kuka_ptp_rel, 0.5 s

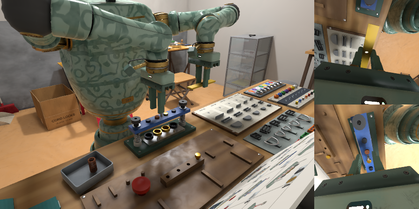R joints 115 18 -106 112 -108 89 -24, 410 -36 923, -1 -1 -100, -100 2 1, 30. L joints 113 52 -101 130 126 -102 16, 394 199 947, 1 0 -100, -100 3 -1, 23. Torso joints 263. Base. Camera 857 -382 1199, -71 55 -43, 62 78 -2

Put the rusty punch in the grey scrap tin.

R: PTP_REL {A1 -0.43, A2 -0.20, A3 -0.24, A4 0.11, A5 -0.41, A6 -0.34, A7 0.52}
L: PTP_REL {A1 -0.07, A2 0.06, A3 0.00, A4 -0.04, A5 -0.07, A6 0.01, A7 -0.10}
L: GRIP(0.0)
